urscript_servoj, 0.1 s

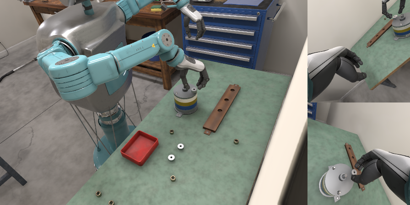R joints 118 36 -103 108 74 -58 53, 549 -88 122, -1 0 -100, 90 44 -1, 25, tips 15 27 124, 24 67 125, 6 67 126. L joints 119 66 -91 130 77 -74 53, 468 225 168, 0 0 -100, -97 25 0, 27, tips 15 -26 125, 23 -68 126, 6 -68 126. Torso joints 236. Base. Camera 722 -700 606, -38 66 -65, 91 39 -14
servoj([2.0565, 0.6324, -1.7935, 1.8779, 1.2862, -1.0184, 0.9211]) # right
rq_move(188) # right
set_thumb([0.015, 0.027, 0.124]) # right
set_index([0.024, 0.067, 0.125]) # right
set_middle([0.006, 0.067, 0.126]) # right
servoj([2.0854, 1.1505, -1.5878, 2.2713, 1.3445, -1.2893, 0.9270]) # left
rq_move(183) # left
set_thumb([0.015, -0.026, 0.125]) # left
set_index([0.023, -0.068, 0.126]) # left
set_middle([0.006, -0.068, 0.126]) # left
set_torso([0.236])
set_base([0.000, 0.000, 0.0000])

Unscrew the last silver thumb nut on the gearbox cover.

servoj([2.1110, 0.4958, -1.8314, 1.8867, 1.1861, -1.3035, 1.5064]) # right
rq_move(187) # right
set_thumb([0.016, 0.027, 0.124]) # right
servoj([2.0908, 1.1514, -1.5836, 2.2725, 1.3501, -1.2936, 0.9262]) # left
set_thumb([0.015, -0.025, 0.125]) # left
set_middle([0.006, -0.067, 0.126]) # left
set_torso([0.234])
